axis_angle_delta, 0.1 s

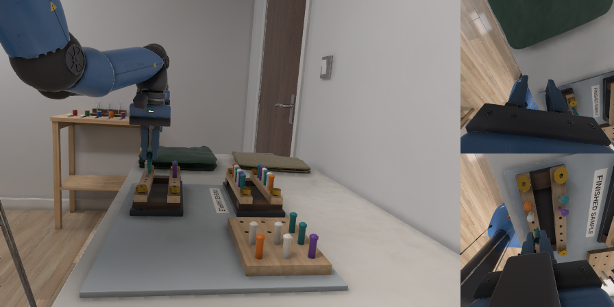R 404 176 903, 0 -1 -100, 96 -28 0, 14. L 464 432 938, 0 0 -100, 68 -73 0, 38. Base. Camera 232 -641 1067, 43 89 -18, 90 -42 7

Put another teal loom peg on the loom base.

right position: -0.5 1.1 -0.3; rotation: 0.99 0.16 -0.03 0.4; gripper: 0.0
left position: 0.0 -0.1 0.0
base: 0.0 0.0 0.0
